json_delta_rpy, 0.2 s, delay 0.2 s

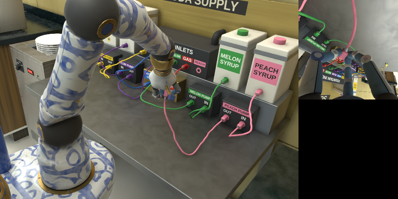R 470 -15 182, 43 28 -86, -49 87 3, 8, tips 0 -26 145, 4 1 146, -5 2 147. Base. Camera -228 -545 648, 66 56 -49, 66 -75 4

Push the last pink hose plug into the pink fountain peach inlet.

{"arm": {"position": {"x": 32.4, "y": 8.5, "z": 6.7}, "rotation": {"roll": 0.3, "pitch": -0.2, "yaw": -7.1}, "grip": 0.20}}
